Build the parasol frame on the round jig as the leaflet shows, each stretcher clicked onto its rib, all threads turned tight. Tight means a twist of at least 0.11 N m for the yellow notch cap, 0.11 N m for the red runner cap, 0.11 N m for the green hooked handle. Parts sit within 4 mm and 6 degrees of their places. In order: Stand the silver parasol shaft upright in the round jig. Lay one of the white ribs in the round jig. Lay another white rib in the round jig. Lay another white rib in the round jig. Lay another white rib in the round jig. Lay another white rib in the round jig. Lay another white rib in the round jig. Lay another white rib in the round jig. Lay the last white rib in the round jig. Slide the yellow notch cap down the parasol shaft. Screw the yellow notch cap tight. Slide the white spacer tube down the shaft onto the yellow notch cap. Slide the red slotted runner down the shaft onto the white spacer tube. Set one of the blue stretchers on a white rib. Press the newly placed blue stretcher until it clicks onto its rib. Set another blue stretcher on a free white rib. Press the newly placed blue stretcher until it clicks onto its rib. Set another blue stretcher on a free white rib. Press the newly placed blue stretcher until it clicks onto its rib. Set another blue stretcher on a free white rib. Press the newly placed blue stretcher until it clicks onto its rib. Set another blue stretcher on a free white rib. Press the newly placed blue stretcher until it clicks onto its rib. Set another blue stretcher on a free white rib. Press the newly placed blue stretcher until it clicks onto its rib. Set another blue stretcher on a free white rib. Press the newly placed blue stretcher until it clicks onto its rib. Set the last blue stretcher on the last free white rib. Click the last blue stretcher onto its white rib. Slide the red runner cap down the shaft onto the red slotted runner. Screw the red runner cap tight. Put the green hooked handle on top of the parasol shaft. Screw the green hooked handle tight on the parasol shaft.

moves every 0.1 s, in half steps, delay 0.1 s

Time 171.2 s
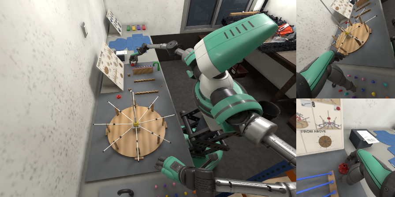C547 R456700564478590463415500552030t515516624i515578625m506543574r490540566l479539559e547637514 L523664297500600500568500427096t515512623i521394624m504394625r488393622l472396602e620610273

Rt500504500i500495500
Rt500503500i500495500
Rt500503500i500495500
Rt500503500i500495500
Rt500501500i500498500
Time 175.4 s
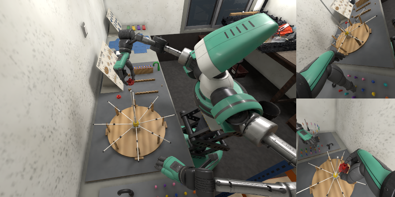C547 R475612385532591474438500421019t515524624i515570625m506545566r490542559l479541554e514611479 L523664297500600500568500427096t515512623i521394624m504394625r488393622l472396602e620610273

R506490459t501510498i502489498e493490471
R502496489t501506499i501493499m500500498r500501498e496500491
Rt501504499i501495499m500500501r499500500e501500502
Rr500499501l501499501
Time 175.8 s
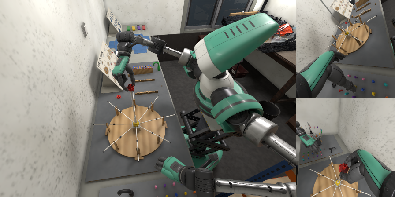C547 R477609374533591475440499420019t515524624i515570626m506545564r490543557l478542552e512608470 L523664297500600500568500427096t515512623i521394624m504394625r488393622l472396602e620610273

Rt500505499r500499502
Ri500495499m500500501l500499502
R500504500498500501500
R500510500
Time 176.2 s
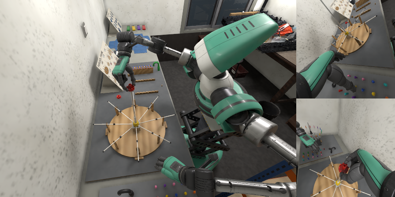C547 R477609375533591474440499420019t515523624i515570625m506545565r490542559l479541553e512608471 L523664297500600500568500427096t515512623i521394624m504394625r488393622l472396602e620610273

R500514500496502501500
R500512500
R503510501
R502508499
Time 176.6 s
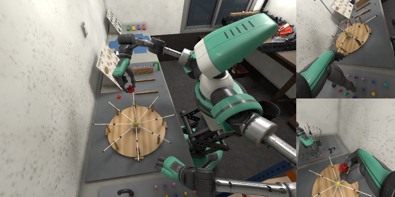C547 R477612374532591472439497421019t515523624i515570625m506545566r490542559l478540554e512610473 L523664297500600500568500427096t515512623i521394624m504394625r488393622l472396602e620610273

R500506500
hold
hold
hold
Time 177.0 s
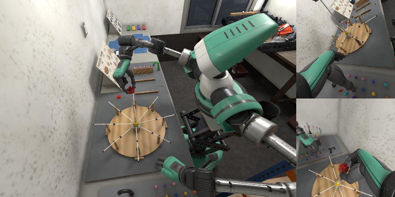C547 R477613374532591472439497421019t515523624i515570625m506545566r490542559l478540554e512611473 L523664297500600500568500427096t515512623i521394624m504394625r488393622l472396602e620610273

R502508499
R502522499
R500540500499500498500
R498556501
R498578501
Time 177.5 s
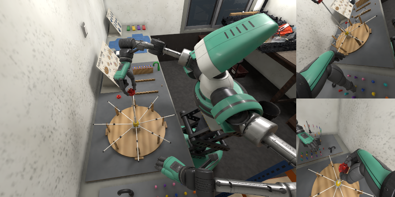C547 R477618374532591472439497421019t515523624i515570625m506545566r490542559l478540554e512613474 L523664297500600500568500427096t515512623i521394624m504394625r488393622l472396602e620610273

R500592500
R501600502e505542524
R501602502e507538523
R500600500e507540519
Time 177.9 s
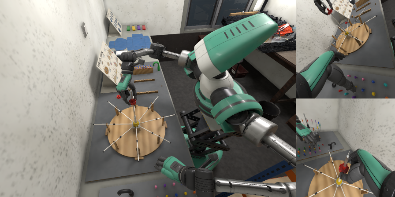C547 R477637374532590472439497421019t515523624i515570625m506545566r490542559l478540554e512622479 L523664297500600500568500427096t515512623i521394624m504394625r488393622l472396602e620610273

R500596500e508540516
R500580500
R502564499
R500546500
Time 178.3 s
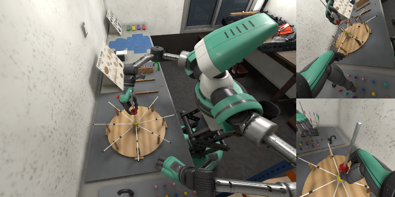C547 R476657374532590472439497421019t515523624i515570625m506545566r490542559l478540554e513630481 L523664297500600500568500427096t515512623i521394624m504394625r488393622l472396602e620610273

R500534500498502501500
R500522500
R501516502t500504499i501496499m500500501
Rt500501500i500499500
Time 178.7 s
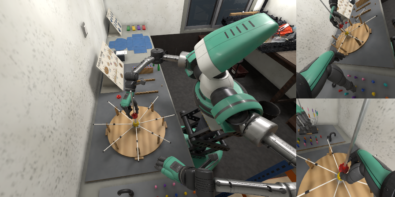C547 R476665374532590471438496421019t515523624i515570625m506545566r490542559l478540554e514634482 L523664297500600500568500427096t515512623i521394624m504394625r488393622l472396602e620610273

R500502500t500499500i500501500m500500499
Rt500498500i500501500m500500499
Rt500498500i500502500
Rt500497500i500502500
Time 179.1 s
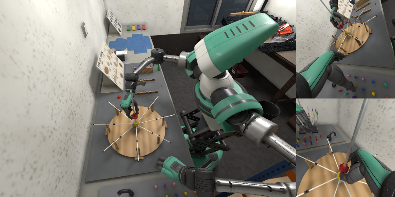C547 R476666374532590471438496421022t516521624i515571625m506545566r490542559l478540554e514634482 L523664297500600500568500427096t515512623i521394624m504394625r488393622l472396602e620610273

Rt500496500i500504500
Ri500504500m500500501r500500501
Rm500499505r500499503l501499502
Rm500500506r500498503l501498503
Rm500500506r500498503
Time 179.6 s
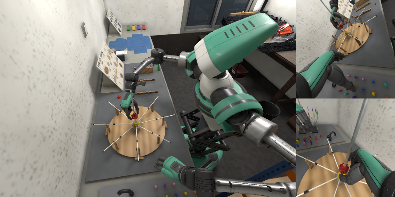C547 R476666374532590471438496421028t515517624i515576625m506544567r490541560l478540554e514634482 L523664297500600500568500427096t515512623i521394624m504394625r488393622l472396602e620610273

Rm500500504r500499503l500499502
Rl500500502
Rr500500502
hold
R500498500r500501502l500501501
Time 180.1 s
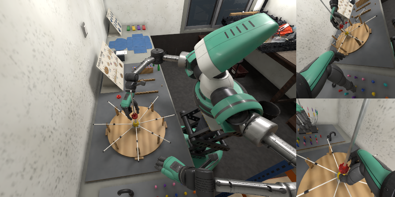C547 R476666374532590471438496421028t516517624i515576625m506544574r490540565l478538558e514634482 L523664297500600500568500427096t515512623i521394624m504394625r488393622l472396602e620610273

R495490504
R489480511502498499500
R481468518
R473458525501500502500t500503500i500497500
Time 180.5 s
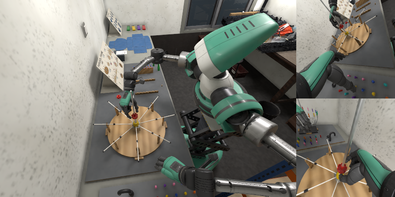C547 R475663376532590472439497421028t516517624i515576625m506544574r490541566l478539559e514634482 L523664297500600500568500427096t515512623i521394624m504394625r488393622l472396602e620610273

R472458545503504503500t500508500i500491500e507478519
R475462568506506504500t499512500i500488500e518476536
R483470594510510509500t499511500i500488500e536480559
R491480615513514512500t500509500i500494500e549482571
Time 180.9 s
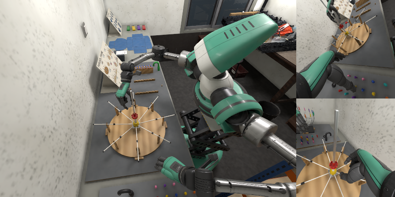C547 R469655387529592473437498423014t515526624i515567626m506544574r490541566l478539559e516630486 L523664297500600500568500427096t515512623i521394624m504394625r488393622l472396602e620610273

R497492625518516513500t500503500i500495500e559486576
R497498627520518514500t500502500e561488569
R497504625522518513500t500501499i501495499r500500499e562490562
R497510625524518512500t500507498i501492497m500500498r500500497l501500498
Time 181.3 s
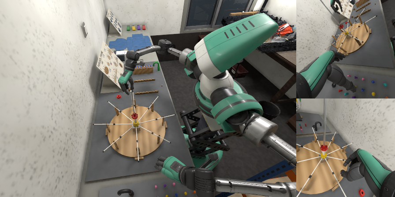C547 R468654414516597483427500432005t515532624i515560626m506544574r490541566l478539559e528626501 L523664297500600500568500427096t515512623i521394624m504394625r488393622l472396602e620610273

R499510625526518512500t500501500i500501500m500500501r500499500l501500500
R499514625526516512500m500500501r500500501
R498516623523516510500
R498518623521516509500
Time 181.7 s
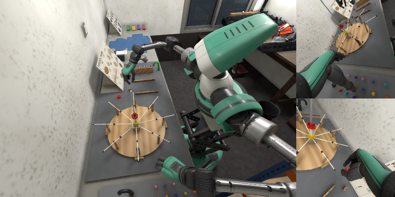C547 R467656441506600498419504442003t515534624i516560625m506544574r490540566l479539559e541626512 L523664297500600500568500427096t515512623i521394624m504394625r488393622l472396602e620610273

R496520624521518509500
R497522625519518510500
R498526623517516511500
R498526623515516511500
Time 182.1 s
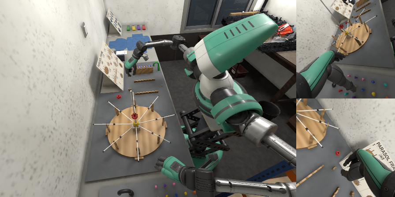C547 R466661468500599512411505454004t515533624i516560625m506544574r490540566l479539559e556626518 L523664297500600500568500427096t515512623i521394624m504394625r488393622l472396602e620610273

R496530624512518510500
R496532624512518510500
R495534622512518510500
R495538620511518513500e539502506
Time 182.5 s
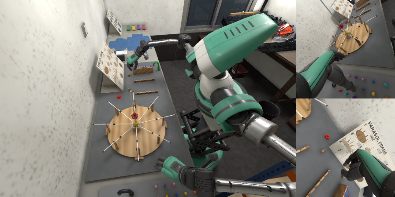C547 R465668495494598521406502466004t515533624i516560625m506544574r490540566l479539559e568626521 L523664297500600500568500427096t515512623i521394624m504394625r488393622l472396602e620610273

R492542619511520513500e529506504
R491546617512520510500
R489556611514518508500
R486564602514516508500
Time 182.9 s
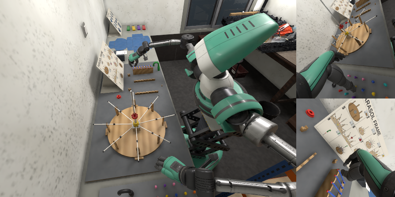C547 R463677521491595530402497480004t515533624i516560625m506544574r490540566l479539559e575626522 L523664297500600500568500427096t515512623i521394624m504394625r488393622l472396602e620610273

R484562581509510507500
R487552556506506504500
R492530529
hold
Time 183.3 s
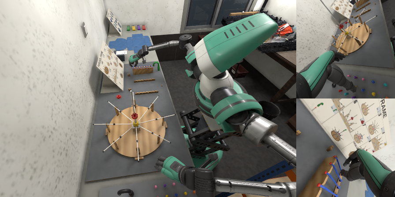C547 R461689537490593536401495487004t515533624i516560625m506544574r490540566l479539559e572627522 L523664297500600500568500427096t515512623i521394624m504394625r488393622l472396602e620610273

hold
hold
hold
hold
R499506503
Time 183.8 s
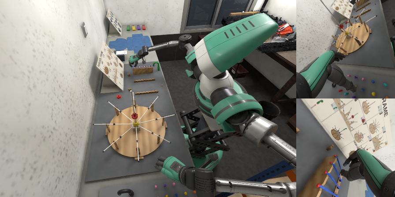C547 R460689537490593537401494487004t515533624i516560625m506544574r490540566l479539559e571627522 L523664297500600500568500427096t515512623i521394624m504394625r488393622l472396602e620610273

R498512507
R497516508
R499518509
R498518507
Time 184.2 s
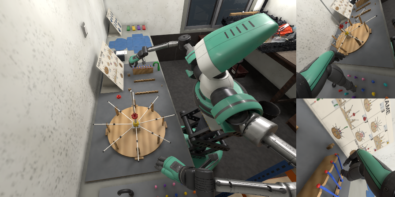C547 R460692538490593537401494487004t515533624i516560625m506544574r490540566l479539559e570627522 L523664297500600500568500427096t515512623i521394624m504394625r488393622l472396602e620610273

R500512504t500502500i500497500
R499506503t500504500i500495500
hold
Rt500504500i501495500
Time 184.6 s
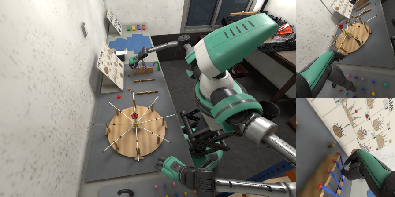C547 R460694539490593537401494487000t515536624i516557626m506544574r490540566l479539559e569628522 L523664297500600500568500427096t515512623i521394624m504394625r488393622l472396602e620610273

Rt500503500i501495500
Rt500503501i501495500
Rt500502499i500496498m500500499r500500499
Rt500503498i500496498m500500497r500500497l500500498
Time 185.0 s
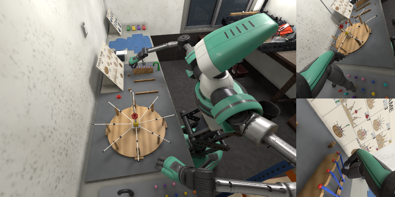C547 R460694539490593537401494487000t515538625i517553626m506544574r490540566l479539559e569628522 L523664297500600500568500427096t515512623i521394624m504394625r488393622l472396602e620610273

R500498500t500504498
R501488497t501505498i500499499m500500497r500500497l500500497
R502474493500498500500t501504499m500500497r500500497
R498458477500490500500r500501498l500501498
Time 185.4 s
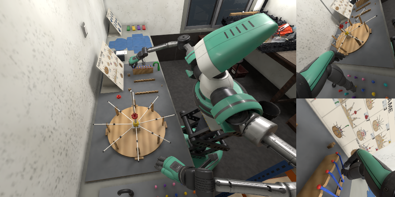C547 R460693539490593537401494486000t515537624i517551625m506544571r490540563l479539556e569628522 L523664297500600500568500427096t515512623i521394624m504394625r488393622l472396602e620610273

R492446458500480500500
R487440432497470499500
R486440413497462499500
R485448401496460500500
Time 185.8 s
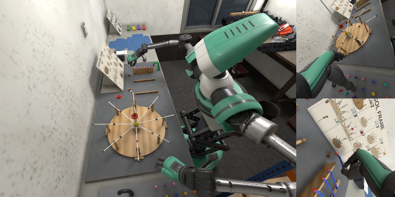C547 R458681528484593534405494470000t515536624i517551625m506544569r490541561l479540555e571627522 L523664297500600500568500427096t515512623i521394624m504394625r488393622l472396602e620610273

R488456395496460500500
R490462390496458500500
R492466390496458500500
R492470390495458498500
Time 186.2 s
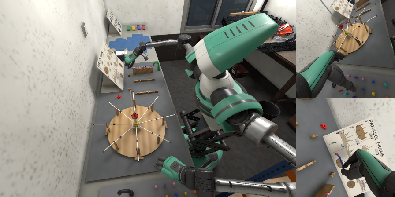C547 R455672505475593525418493443000t515536624i517551625m506544569r490541561l479540555e569626522 L523664297500600500568500427096t515512623i521394624m504394625r488393622l472396602e620610273

R493474387495458498500
R495478386493460498500
R495480386495460498500
R495482386495458498500
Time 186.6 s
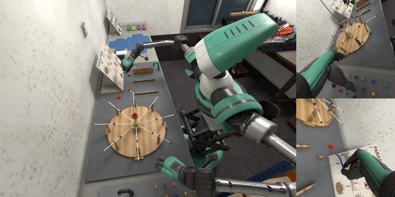C547 R453667480470594514439492421000t515536624i517551625m506544569r490541561l479540555e561627520 L523664297500600500568500427096t515512623i521394624m504394625r488393622l472396602e620610273

R495484386497458497500e441498480
R497486387497460497500e439496474
R497486386497460499500e435496469
R499492385499460498500
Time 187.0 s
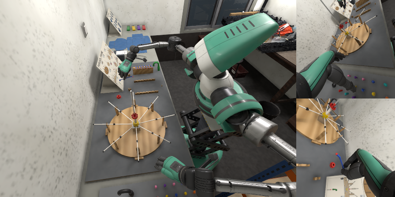C547 R452663456469595502466491406000t515536624i517551625m506544569r490541561l479540555e549627516 L523664297500600500568500427096t515512623i521394624m504394625r488393622l472396602e620610273

R499490385499460498500
R500490384499458498500
R503494385500458500500
R503494385501460502500e436498439
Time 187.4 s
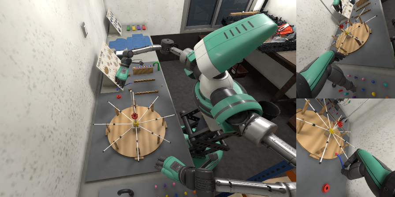C547 R452662430471595493496492400000t515536624i517551625m506544569r490541561l479540555e533628507 L523664297500600500568500427096t515512623i521394624m504394625r488393622l472396602e620610273

R505496385501460502500e434496429
R506498382501460502500e438498423
R507502384503460501500e441502413
R508502386503460501500e447502407
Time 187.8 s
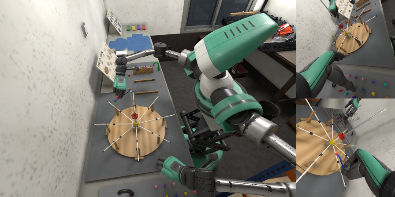C547 R453661405473595486526493404000t515536624i517551625m506544569r490541561l479540555e519627492 L523664297500600500568500427096t515512623i521394624m504394625r488393622l472396602e620610273

R511504384501460502500e453502400
R516508385501460502500e459504394
R518508386501460502500e468504388
R525514387501460502500e478504386
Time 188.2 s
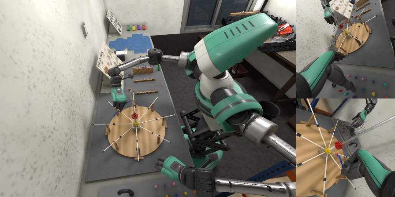C547 R455663380478595480553495416000t515536624i517551625m506544569r490541561l479540555e509628470 L523664297500600500568500427096t515512623i521394624m504394625r488393622l472396602e620610273

R532518393501462502500e489504387
R534522410500468500500e498506405
R532520432500476500500
R519512465500486500500
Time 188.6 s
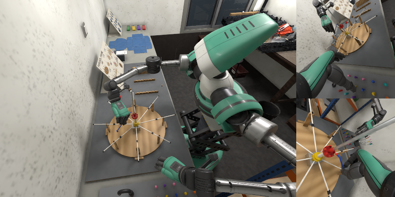C547 R462667359484596476573495432000t515536624i517551625m506544569r490541561l479540555e506629447 L523664297500600500568500427096t515512623i521394624m504394625r488393622l472396602e620610273

R505502490
hold
R501498502
hold
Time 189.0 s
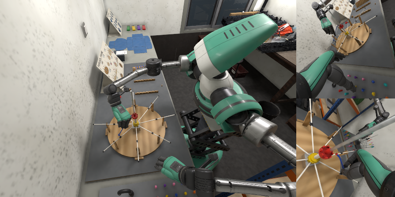C547 R464668356485596475576495435000t515536624i517551625m506544569r490541561l479540555e506629441 L523664297500600500568500427096t515512623i521394624m504394625r488393622l472396602e620610273

R501502502496502501500
R503506501494502500500
R504510505491502499500
R506510504489502498500
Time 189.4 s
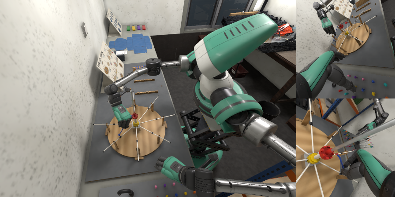C547 R464669356484595472575493435000t515536624i517551625m506544569r490541561l479540555e506630443 L523664297500600500568500427096t515512623i521394624m504394625r488393622l472396602e620610273

R504512505491502499500
R503512503494500500500
R503510501494500502500
R502506499
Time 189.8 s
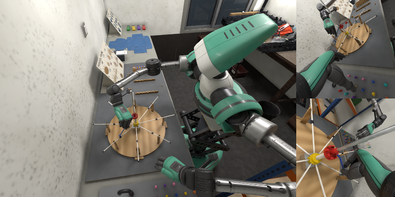C547 R465671357484593467575489435000t515536624i517551625m506544569r490541561l479540555e506634448 L523664297500600500568500427096t515512623i521394624m504394625r488393622l472396602e620610273

R500504500
Rt501504499m500500499r500500499
Rt500501500m500500499r500500499
Rt500499500i500501500m500500501r500500501
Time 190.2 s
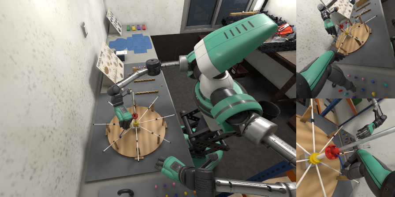C547 R465672357483592466575489434000t515536624i517551625m506544568r490541561l479540555e506635449 L523664297500600500568500427096t515512623i521394624m504394625r488393622l472396602e620610273

Rt500499500i500502501m500500501r500500501
Rt500499500i499503501
Rt500498499i499505501
Rt500495500i499508501m500500501l500500501
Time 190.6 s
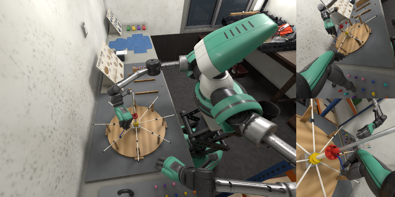C547 R465672357483592466575489434000t515534625i517552626m506544569r490541562l479540555e506635449 L523664297500600500568500427096t515512623i521394624m504394625r488393622l472396602e620610273

Rt500495500i498513501m500500503r500500502l500499502
Rt500498500i498512501m500500504r500499503l500499503
Rt501501500i499510501
Rt500503500i499506500m500500502r500500502l500500502
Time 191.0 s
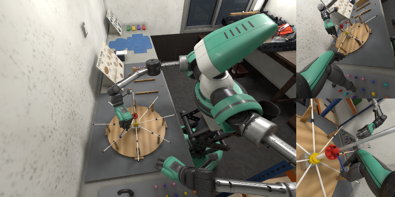C547 R465672357483592466575489434007t515529625i515559627m506544573r491540564l478539558e506635449 L523664297500600500568500427096t515512623i521394624m504394625r488393622l472396602e620610273

R502500499t500503500i499505500
Ri500501498r500500501
hold
hold
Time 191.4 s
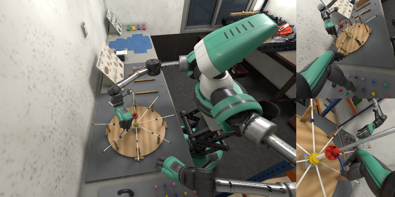C547 R465672356483592466575489434004t515532625i515560627m506544574r491540565l478540559e506635449 L523664297500600500568500427096t515512623i521394624m504394625r488393622l472396602e620610273

hold
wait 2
R501498502
R501492504l501499501
R500482504502504499500t500498500i500503500
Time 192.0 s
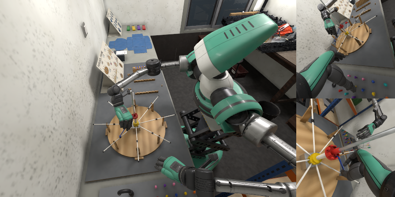C547 R465672357483593466575489434005t515532624i516560625m506544574r491540566l478540559e506635449 L523664297500600500568500427096t515512623i521394624m504394625r488393622l472396602e620610273

R496472500508516493500t500493500i499507500
R488464496512526487500
R479462491514534475500
R470466488512540465500i500502500
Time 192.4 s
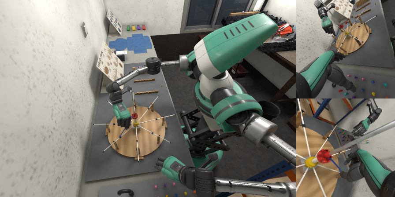C547 R463666357486595474564488424014t515527625i515566625m506544574r491540566l479539560e506632448 L523664297500600500568500427096t515512623i521394624m504394625r488393622l472396602e620610273

R463478486510544460500
R456490487510546460500
R457508489513550467500
R462522491521552477500
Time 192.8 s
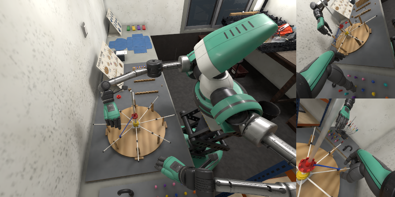C547 R456662354508598482532481407015t515526624i515567625m506544574r491540566l479539560e507628435 L523664297500600500568500427096t515512623i521394624m504394625r488393622l472396602e620610273

R471532492532552490500e510486475
R486536491540550499500e503480490
R504534488544544502500
R518526487543540501500
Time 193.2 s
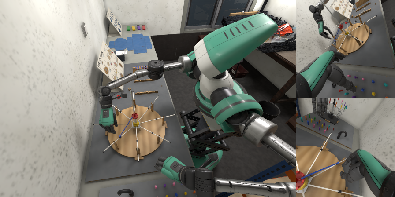C547 R452670353513599503494504400015t515526624i515567625m506544574r491540566l479539560e509625428 L523664297500600500568500427096t515512623i521394624m504394625r488393622l472396602e620610273

R527514487535530502500
R530500489527518503500
R519496495515508501500
hold
